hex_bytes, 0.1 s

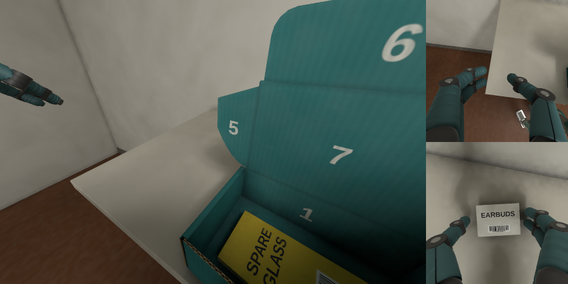R 497 234 426, 13 93 36, 96 -2 -29, 95, tips 0 -57 145, 12 55 146, -12 56 147. L -305 56 261, 28 74 61, 90 0 -43, 35, tips 0 27 146, 12 -26 147, -12 -25 147. Base. Head 0 30. Camera 1059, 0 50 87, 100 0 0

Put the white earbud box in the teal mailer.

800800800800800800580800800800800800800800800800800800800800800800B8E800800800800800800800800800800800800800800
